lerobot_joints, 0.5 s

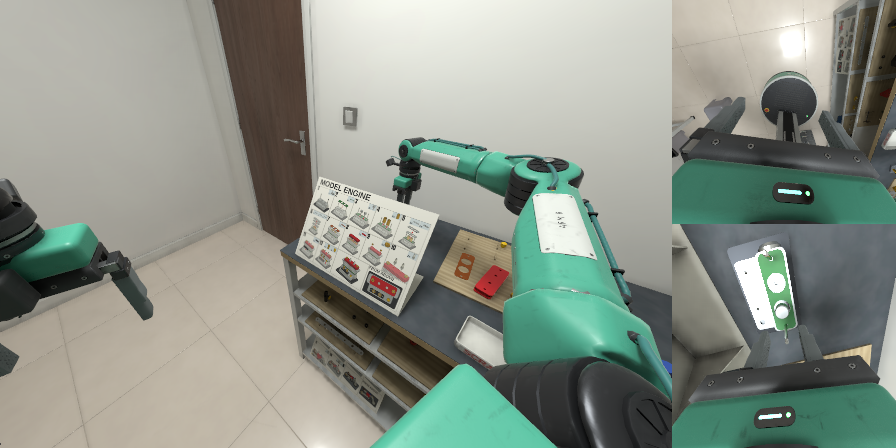R joints 114 62 -122 60 104 -87 -19, 628 -658 157, 0 -1 -100, 22 -97 1, 42. L joints 117 39 -83 120 -60 99 -95, 412 123 317, 0 0 -100, 0 -100 0, 110. Torso joints 551. Base. Head -32 33. Camera 131 -48 562, 71 -44 -55, -53 -85 0
{"right_j1.pos": 114.0, "right_j2.pos": 62.5, "right_j3.pos": -121.6, "right_j4.pos": 59.8, "right_j5.pos": 103.9, "right_j6.pos": -86.7, "right_j7.pos": -18.9, "right_grip.pos": 39, "left_j1.pos": 116.7, "left_j2.pos": 38.6, "left_j3.pos": -83.1, "left_j4.pos": 120.2, "left_j5.pos": -59.9, "left_j6.pos": 99.0, "left_j7.pos": -94.8, "left_grip.pos": 100, "t1.pos": 551.1, "forward.pos": 0.0, "left.pos": 0.0, "turn_left.pos": 0.0, "pan.pos": -32.1, "tilt.pos": 33.0}

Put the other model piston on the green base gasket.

{"right_j1.pos": 125.6, "right_j2.pos": 80.3, "right_j3.pos": -122.2, "right_j4.pos": 75.3, "right_j5.pos": 94.5, "right_j6.pos": -94.8, "right_j7.pos": -1.4, "right_grip.pos": 39, "left_j1.pos": 116.6, "left_j2.pos": 38.7, "left_j3.pos": -83.2, "left_j4.pos": 120.1, "left_j5.pos": -60.1, "left_j6.pos": 99.0, "left_j7.pos": -94.9, "left_grip.pos": 100, "t1.pos": 551.8, "forward.pos": 0.0, "left.pos": 0.0, "turn_left.pos": 0.0, "pan.pos": -32.1, "tilt.pos": 33.0}
